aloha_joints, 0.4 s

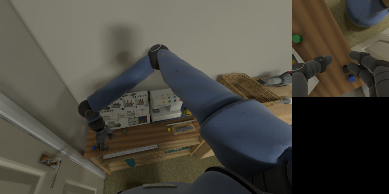R joints 88 0 -114 110 -68 -10 53, 501 171 104, -1 0 -100, -83 57 0, 36, tips 0 -30 176, 15 29 178, -15 29 178. Torso joints 818. Base. Camera 137 -20 876, 68 -15 -71, -22 -98 0
[1.533, -0.004, -1.993, 1.920, -1.187, -0.174, 0.928, 0.24, 0.000, -0.030, 0.176, 0.015, 0.029, 0.178, -0.015, 0.029, 0.178, 0.818, 0.000, 0.000, 0.000]

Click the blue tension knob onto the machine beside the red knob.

[1.470, -0.155, -1.994, 1.688, -1.176, -0.155, 0.890, 0.24, 0.000, -0.030, 0.176, 0.015, 0.029, 0.178, -0.015, 0.029, 0.178, 0.817, 0.000, 0.000, 0.000]
